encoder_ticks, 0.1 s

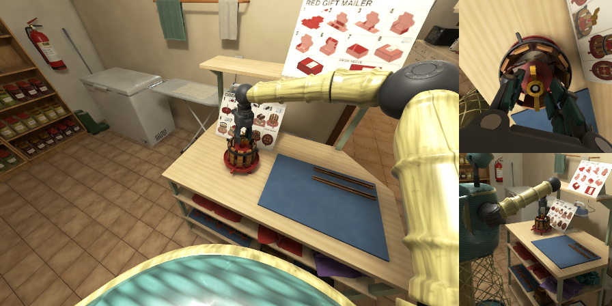R joints 110 4 64 82 115 71 25, 762 184 194, -1 -2 -100, 68 -73 1, 49. Torso joints 711. Base. Camera 128 28 713, 68 25 -70, 34 -94 0
3305,2093,2771,2977,3360,2856,2335,49,711,0,0,2048

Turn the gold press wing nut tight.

3324,2098,2785,2975,3374,2877,2329,49,711,0,0,2048
